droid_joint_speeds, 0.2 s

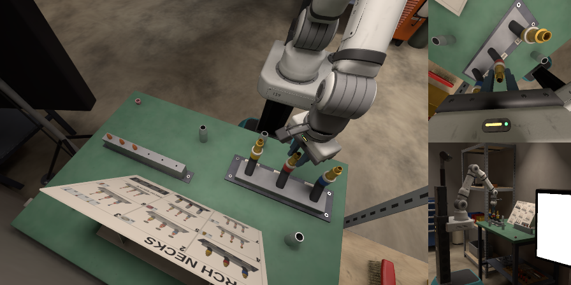R joints -7 18 122 1 40 51, 483 55 150, -1 1 -100, -70 -71 0, 24. Torso joints 515. Base. Camera 795 -57 609, -50 -19 -84, -38 93 1

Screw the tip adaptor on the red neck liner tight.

[0.00, 0.00, 0.00, 0.00, 0.00, 0.00, 0.71, 0.000, 0.000, 0.000, 0.00]
